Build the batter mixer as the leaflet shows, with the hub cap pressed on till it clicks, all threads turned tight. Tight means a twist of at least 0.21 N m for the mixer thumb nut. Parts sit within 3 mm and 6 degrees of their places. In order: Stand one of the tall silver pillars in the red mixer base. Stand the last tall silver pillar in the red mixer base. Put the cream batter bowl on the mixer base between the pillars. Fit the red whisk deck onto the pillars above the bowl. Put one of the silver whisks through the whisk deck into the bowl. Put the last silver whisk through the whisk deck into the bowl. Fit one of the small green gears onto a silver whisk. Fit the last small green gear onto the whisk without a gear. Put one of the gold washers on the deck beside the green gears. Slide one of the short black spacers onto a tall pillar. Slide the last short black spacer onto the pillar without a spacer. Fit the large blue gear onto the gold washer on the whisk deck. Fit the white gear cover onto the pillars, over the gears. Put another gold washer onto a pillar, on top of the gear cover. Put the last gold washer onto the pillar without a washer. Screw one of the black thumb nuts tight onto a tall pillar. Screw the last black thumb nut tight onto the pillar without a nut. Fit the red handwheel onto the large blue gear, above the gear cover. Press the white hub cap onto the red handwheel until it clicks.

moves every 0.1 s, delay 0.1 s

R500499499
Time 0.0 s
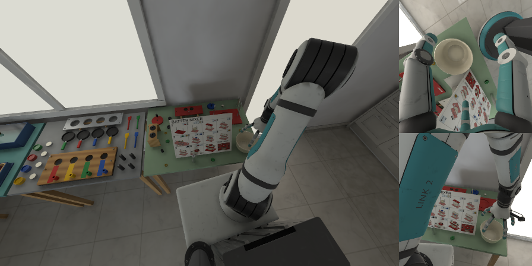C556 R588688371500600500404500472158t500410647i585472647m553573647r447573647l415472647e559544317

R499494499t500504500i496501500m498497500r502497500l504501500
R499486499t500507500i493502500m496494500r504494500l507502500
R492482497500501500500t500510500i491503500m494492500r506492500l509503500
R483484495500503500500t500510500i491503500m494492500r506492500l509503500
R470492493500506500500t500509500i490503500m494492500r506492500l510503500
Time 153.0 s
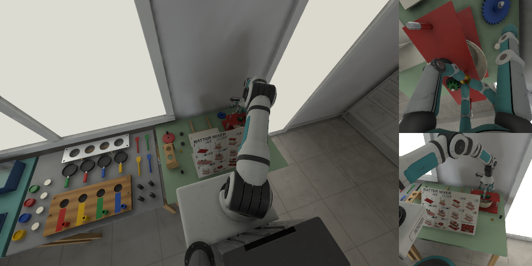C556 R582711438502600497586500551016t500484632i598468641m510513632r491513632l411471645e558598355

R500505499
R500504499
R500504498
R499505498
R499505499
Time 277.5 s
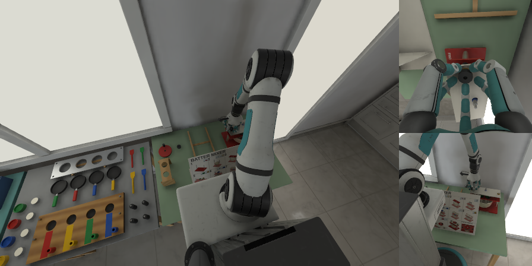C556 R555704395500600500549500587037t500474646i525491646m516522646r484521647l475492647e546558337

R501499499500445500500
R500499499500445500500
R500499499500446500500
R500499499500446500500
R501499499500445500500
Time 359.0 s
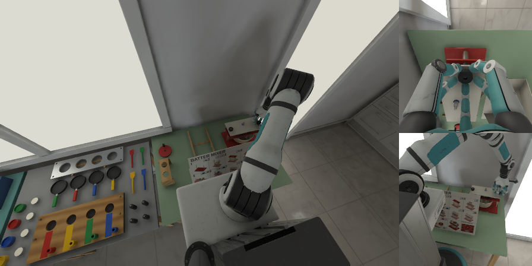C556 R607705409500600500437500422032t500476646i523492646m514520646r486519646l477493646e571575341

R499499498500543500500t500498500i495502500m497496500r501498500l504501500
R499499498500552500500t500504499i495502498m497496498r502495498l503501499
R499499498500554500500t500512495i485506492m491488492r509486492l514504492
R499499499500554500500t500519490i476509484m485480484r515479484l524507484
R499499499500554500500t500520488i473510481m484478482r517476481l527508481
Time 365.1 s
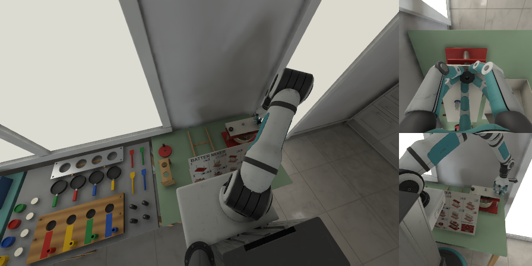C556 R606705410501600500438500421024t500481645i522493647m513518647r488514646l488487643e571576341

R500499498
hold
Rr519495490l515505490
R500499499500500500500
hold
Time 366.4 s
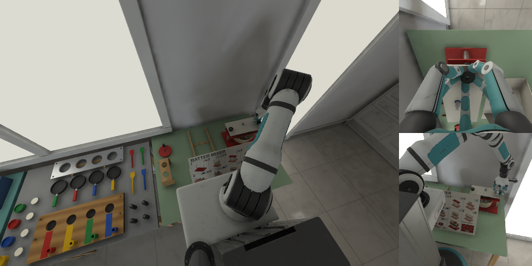C556 R606705410501600498439499421024t500481645i523492648m514518647r489514646l489486643e571576342

R502499495502502501500t500499500i500499500m500501500r500501500l499500500
R502499495501503501500r500501500
R501499496500505500500i501500500m501501500
R500499496500511500500t500500499i502500500r501502499l501500499
R500499497500520500500t500498499i504499500m503502500r500503499l499499499
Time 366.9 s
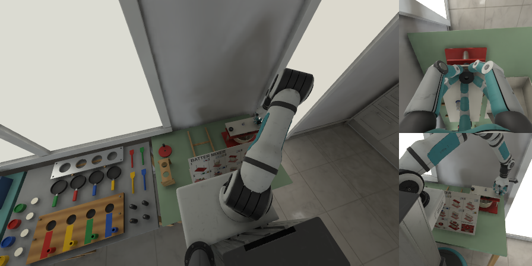C556 R607705409500600500432500427029t500478646i524492648m514520647r486515646l485485644e571575341

R500499497500534500500m502502500r500504499
R499499498500545500500
R499499498501551500500l500500499
R499499499500552500500r500500501
R499499499500551500500t500501500r500499500l501500498
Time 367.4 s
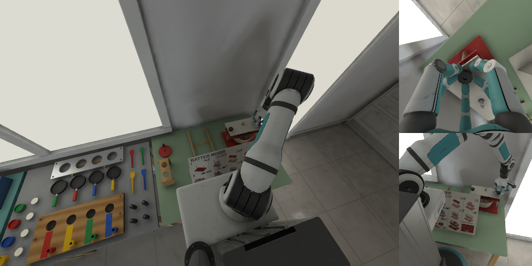C556 R607705409500600500400500498034t500476645i527490648m516521647r486519645l482484644e571575341

R499499499500548500500l502501498
R500498499500535500500l502501499
R500498499500520500500
R500499499500508500500
hold
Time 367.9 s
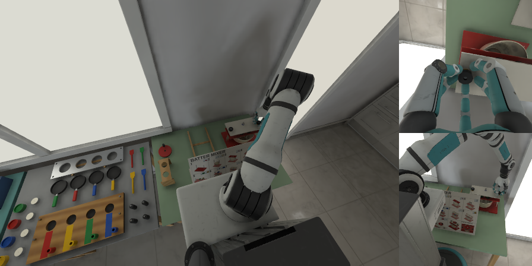C556 R607705409500600500413500550033t500477645i527490648m516522647r486518645l483485643e571575341

R499499499l502500500
hold
Rt500499501i496502499m498498499r500501501l491507504
R499499499501499500500t500502502i493503499m496495500r502498502l490507504
R499499499501494500500i493503499r502498501
R500498499500477500500t500502500i494502499m497496500r503496500
R500498499500461500500t500502499i498501499m498498499r501498499l501501500
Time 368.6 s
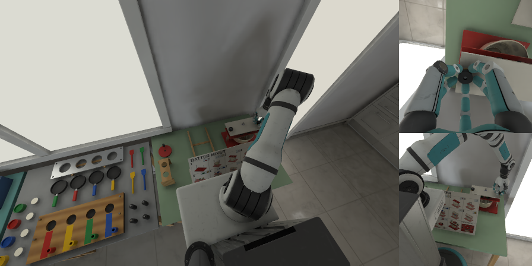C556 R607705409500600500410500543029t500477647i521493647m513518647r487517647l475491647e571575341

R500499499500454500500t500508496i491503495m494491494r506492495l510503496
R500499499500452500500t500514493i482504490m489485490r512486490l518506491
R500498499501452500500t500517491i477505486m487481486r515482486l521507488
R500498499501452500500i478504488l517506490
R500498499501452499500t500515492m488482488
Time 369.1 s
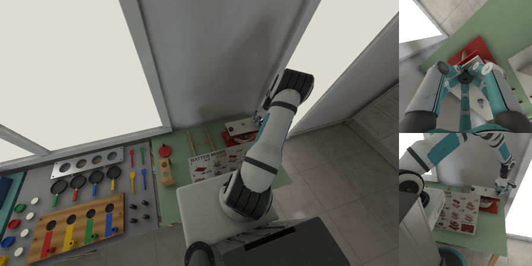C556 R607705409499600500408499460024t500480646i520495646m512516646r487515646l480494645e572576341

R499497499500457499500r515484487l517504491
R499498500500474500500i479503488
hold
hold
R500498499500504500500
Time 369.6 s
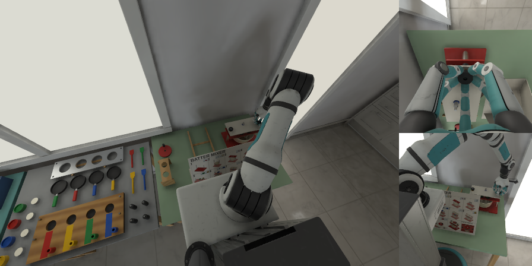C556 R607705409500600500438500421024t500479646i520495646m512516646r488515646l480494645e571576341

R500498499500522500500t500518489i475504484m485480484r518481483l521506487
R500498500500542500500t500519489i474505484m485479484r519480483l522506487
R500498499501552500500i474505483m484479483l522505486
R500497499501554500500
R500497499500555500500
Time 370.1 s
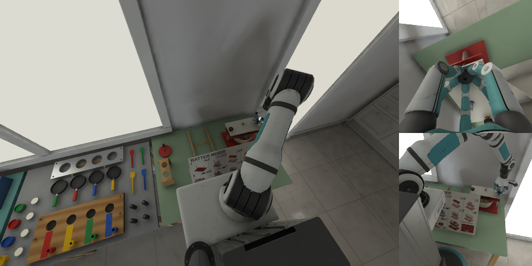C556 R607705409500600500405500470024t500480646i520494646m512515646r489516646l480495645e571575341

R500497499500555500500
R499497499500554500500
R499497499500554500500i473505483l522503487
R500497499500554500500
R500497499500554500500
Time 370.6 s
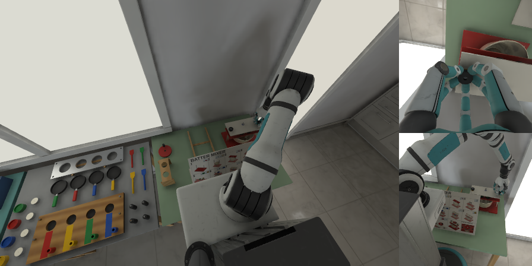C556 R607705409500600500423500564024t500480646i520494646m512515646r489515646l480494645e571576341

R499497498500554500500
R499497498500554500500
R499497498500554500500
R499497498500555500500
R499497498500555500500i473504483m483480484r518480483l522503487
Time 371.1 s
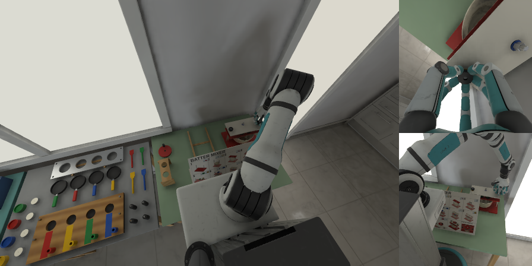C556 R607705409500600500512500599024t500480646i519494646m512515646r489515646l480494645e571576341

R499497498500554500500
R499497499500554500500
R499497499500554500500
R499497499500554500500
R499497499500554500500
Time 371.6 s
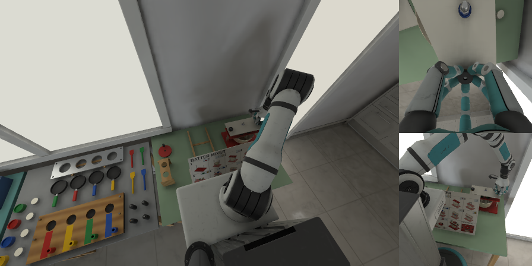C556 R607705409500600500590500544024t500480646i519494646m512515646r489515646l480494645e571576341

R498497499500554500500m482480483l523502486
R498497499500554500500
R499497499500555500500
R499497499500555500500
R499497499500554500500
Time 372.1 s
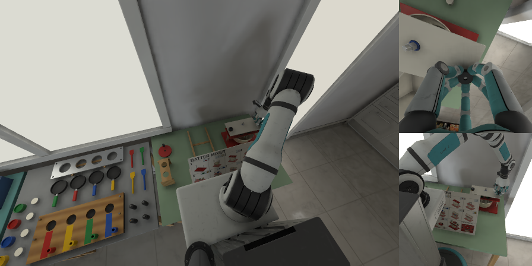C556 R607706409500600500586500448024t500480646i519494646m512516646r489515646l480494645e571576341

R499497500500546500500
R499497500500537500500
R499497500500532499500
R499497500500531499500
R499497500500531500500
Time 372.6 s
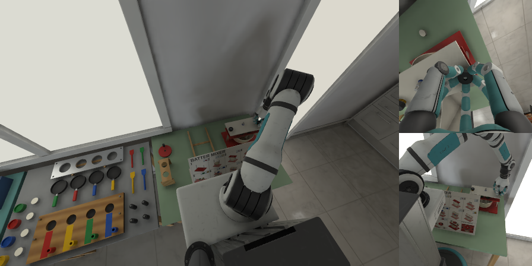C556 R607706409500600500528500404024t500480646i519493646m513515646r490516646l480494645e571576341

R499497500501531500500m480482483l523501486
R500497500501531500500
R500497499500530500500
R500497499500521500500t501519489i474508483m477483483r514477483l520503488
R500497499500510500500
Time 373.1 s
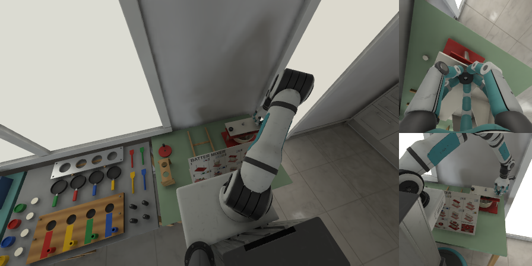C556 R607706409500600500475500403024t500480646i519491646m515514646r492518646l482493644e571576341

Rt501519489i474509483m476484483r512476483
hold
Rt501516491i478509486m479485486r511480487l517502491
R500497499500500500500t500507496i490504495m491493495r505491495l508501496
Rt500499500i500499500m501500500r501500500l500501500
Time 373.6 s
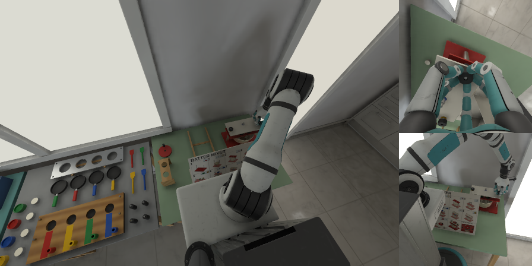C556 R607705409500600500472500404025t500479646i519492646m516514646r492518646l481493644e571576341

R500497499501499500500r500501500l499500500
R500497499501498500500i500500499m500501500
R499498499500492500500t500500499i500500499r500500499l500499499
R499499499500484500500t500498499i502499499m500502499r499500498l499499499
R499499498500470500500t500497500i503499500m501502499r499501499l498499499
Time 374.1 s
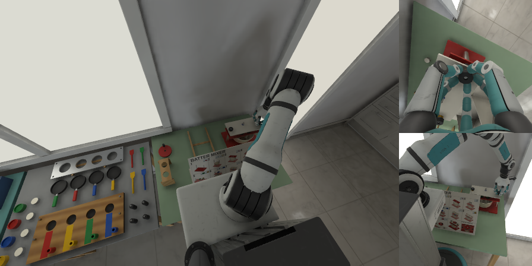C556 R607705410500600500484500401030t500478646i521491646m517516647r490520646l479492644e571575341

R499499498500457500500i503499500r499501499
R499499498500450500500i501499500
R500499499500448500500
R500499499500448500500i501501500m500502500r498501500l499500501
R499499499500448500500t500499501i501501501m499503501r497501501l499500502
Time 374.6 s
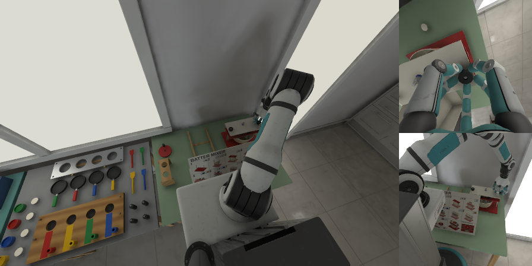C556 R607705409500600500566500425034t500475646i523490646m518518646r489521645l477492644e571575341

R499499499500448500500i502502501m498503501r496500501l499500502
R499498499500447500500t500499500l499500502
R500498499501447500500m499501500
R500499499501448500500l499500501
R499499498500454500500
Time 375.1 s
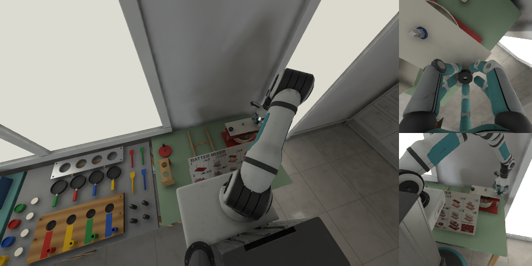C556 R607705410500600500599500511036t500474646i525492647m516521647r485521646l475491647e571575341

R499499498500468500500
R499499499500483500500
R500499499500493500500
hold
hold
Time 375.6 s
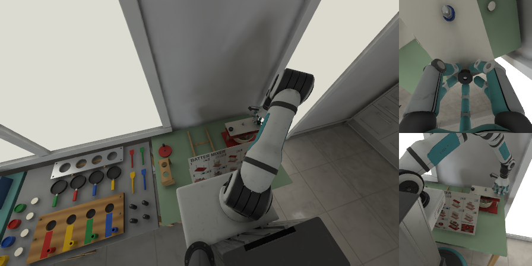C556 R607705409500600500591500542036t500474646i525492647m516521647r485521646l475491647e571575341

hold
Rt500502500i497501500m498498500r501498500l503501500
Rt500506500i495502500m497496500r503495500l505502500
Rt500509500m497496500r502496500l505502500
Rt500504500i495502500m497496500r503496500l505502500
Rt500499500i495502500m497496500r500501500l506502500
Rt500505498i496501498m497496498r503496498l505502498
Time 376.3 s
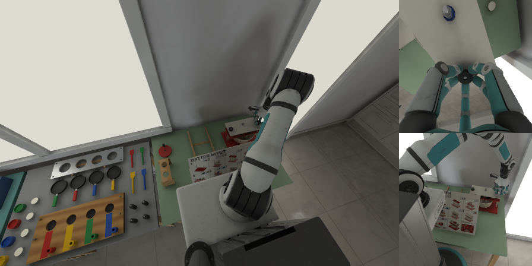C556 R607705409500600500591500542029t500478647i520494647m513518647r487518647l479493648e571575341

Rt500513494i486504492m491487492r509487492l515505491
Rt500520489i477507484m485480484r515479485l524508483
Rt500522487i474508482m483477481r516477482l528509480
R499498499500502500500m484477482r515477483l527509482
R499498499500508500500l526509482
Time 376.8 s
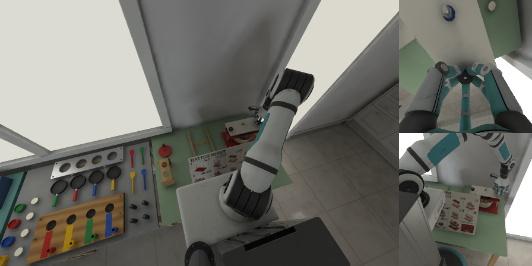C556 R607705409500600500591500541025t500480646i518494646m511517646r489517646l481494646e571576341

R500498499500519500500
R500498499500529499500i476509483l527508482
R499498499500533499500t500520488i476511483r512476483l527505482
R499498499501534500500i477514483m481481483r509474483l528502482
R499498499501535500500t500519489i479517484m479483483r506472484l529498483
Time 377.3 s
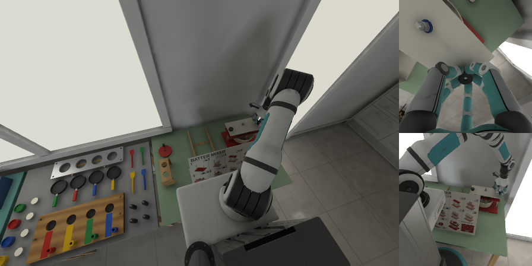C556 R607705409500600500600500493024t500481646i515488645m516512645r495520645l480500646e571576341

R500497499500530500500i480519484m477485484r503471484l529495483
R499497499500517500500i480521484m476486484r502470484l530494483
Ri481522484r501469484l530492483
R499499499500500500500i481523484m475487484l530491482
Ri481524484r500468484l531491482
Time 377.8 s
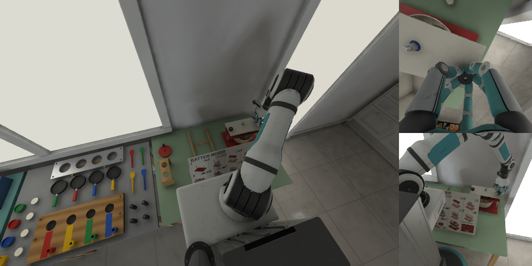C556 R607705409500600500595500468024t500481646i516489645m515512645r494520645l480499646e571576341

hold
R499499498i482525483m475487483r500467482l531490481
hold
Rt501518490i481521484m479485485r503470483l530494482
R499498498t500508496i490508494m491493495r503486494l514500494
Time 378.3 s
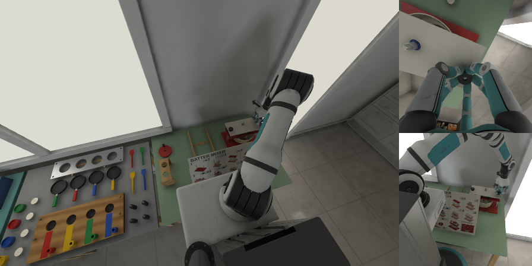C556 R607705409500600500595500469024t500481646i516491645m513514645r491519646l480495646e571576341

Rt500500499i500499500m501499500r501500500l500502500
Rt500499500m501500500r501501500
Ri501500500l500500499
Rt500500499m499501499r499500499l500499499
Rt500499499i502501499m500501499r498501499l499499499
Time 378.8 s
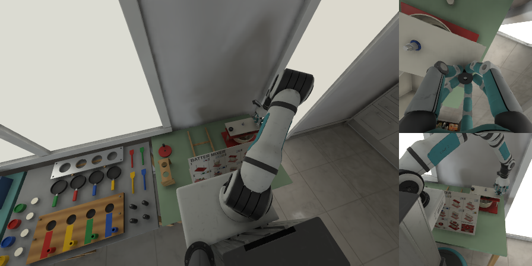C556 R607705409500600500595500468029t500478646i518488646m516515646r492522646l478497646e571576341

Rt500494500i506500500m502505500r495503500l495497500
R499498498t500490500i512500500m504511500r490506500l491494500
R499491498t500488501i514500501m505512501r489507501l490494501
R498482499t500489501i514499501m505512501r490508501l489494501
R491475497500499500500t500489501i512498501m506510501r491508501l489495501
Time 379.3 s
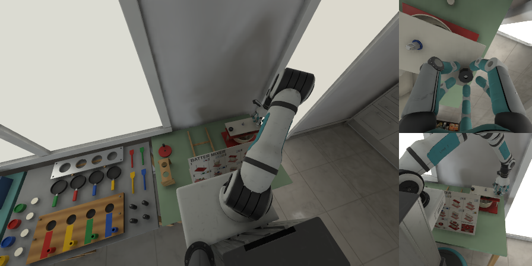C556 R607702409500600500595500468053t500466647i532489646m521527647r481529646l468491647e571573340

R482473495t500489500i511497500m506510500r492509500l489495500
R469477492500498500500t500489500i511497500m507510500r492509500l489496500
R457486490500497500500t500489500i511497500m507510500r493510500l489496500
R449495488500497500500t500489500i512496500m507510500r493510500l489496500
R446501487500497500500t500488500i512496500m507510500r493510500l489496500
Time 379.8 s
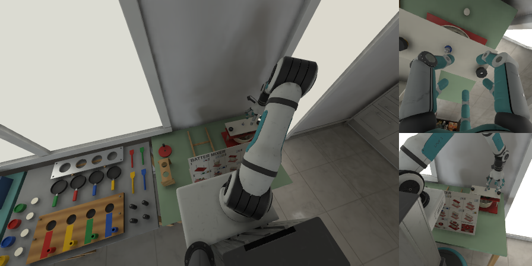C556 R589693406500600500596500472087t500449647i548484647m530541647r470542647l452484647e561562336

R445504487500496500500t500488500i512496500m507510500r493510500l489496500
R445506487500496500500t500489500i511496500m506510500r493509500l489497500
R445506487500497501500
R445506487500497501500i504499500
R445505487500496500500r499501500
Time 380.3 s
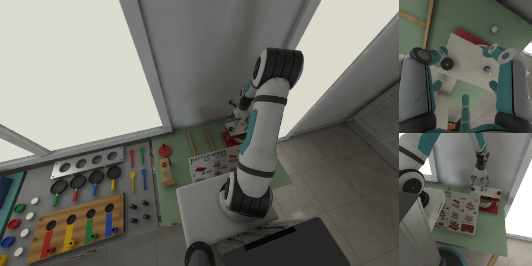C556 R560696400500600500597500478115t500434647i562480647m538553647r461553647l438480647e547556335

R445506487500496500500
R445505487500496501500
R446506487500497501500
R446506487500497501500
R445506487500496500500
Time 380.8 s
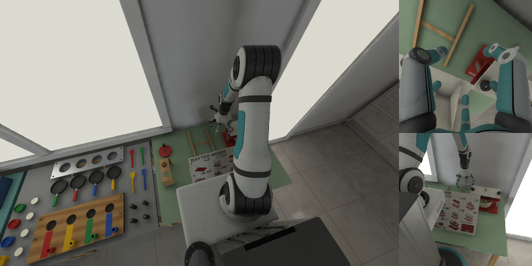C556 R530700393500600500599500484116t500434647i562480647m538553647r461553647l438480647e533554334

R445505487500496500500
R446506487500496501500
R446506488500497501500
R446506488500497501500
R446505488500496501500
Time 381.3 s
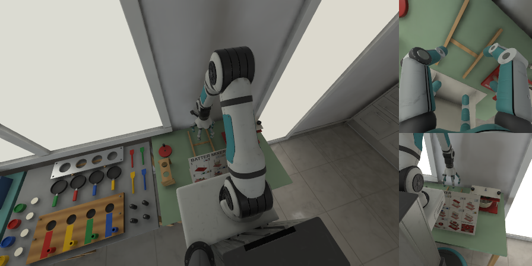C556 R501703387501600500600499491116t500434647i562480647m538553647r461553647l438480647e517556333

R447505487500496501500
R447506487500497501500
R446506488500497501500
R446506488500496500500
R447506487500496500500
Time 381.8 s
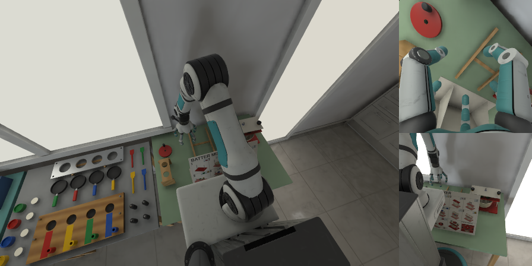C556 R472707381501600500600499497116t500434647i562480647m538553647r461553647l438480647e501561330

R447507487500496501500
R448509488500497501500
R450515489500497501500
R454521489500497501500
R463528491500497501500
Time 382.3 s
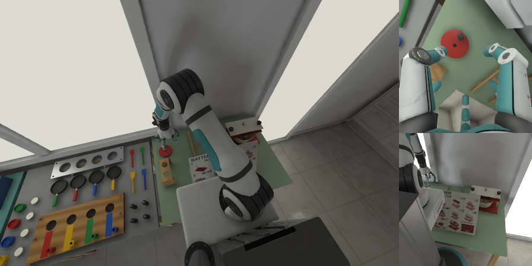C556 R444714375501600500600499504116t500434647i562480647m538553647r461553647l438480647e486571328

R473533493
R484534496500499501500
R494529498
R499519499
hold
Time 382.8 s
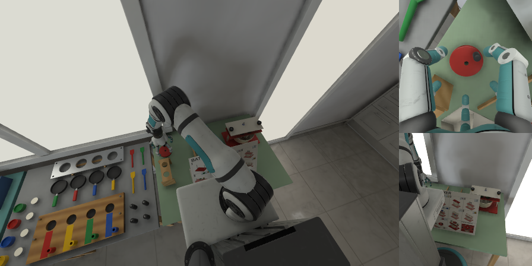C556 R436730373501600500600499506116t500434647i562480647m538553647r461553647l438480647e478585330

R501501499
hold
hold
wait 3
R503498500
hold
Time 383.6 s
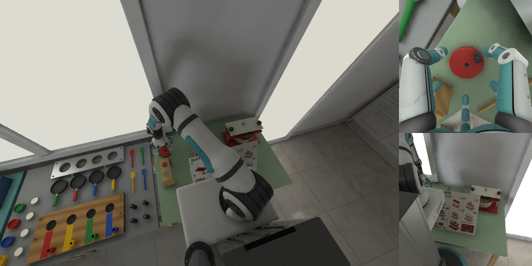C556 R436731373500600500600500506116t500434647i562480647m538553647r461553647l438480647e478585331

R502499500
hold
hold
R502506500500499500500
R502514500500498500500
R502521500
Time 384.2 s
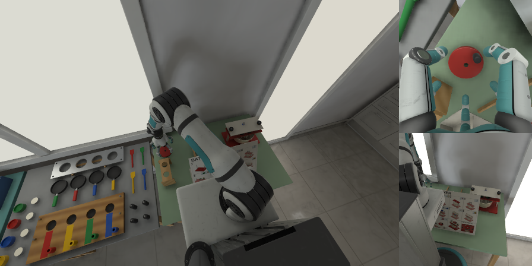C556 R436733374500600500600500507116t500434647i562480647m538553647r461553647l438480647e478588332

R501524500
R501524500
R501520500
R501511499
R501504499
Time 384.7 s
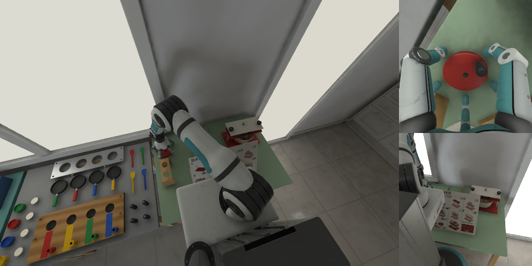C556 R436745374501600500600499507116t500434647i562480647m538553647r461553647l438480647e476597333

hold
hold
Rt500503500i499500500m500499500r501499500
Rt500506500i496501500m498496500r503496500l503501500
hold
Ri496501500r503496500
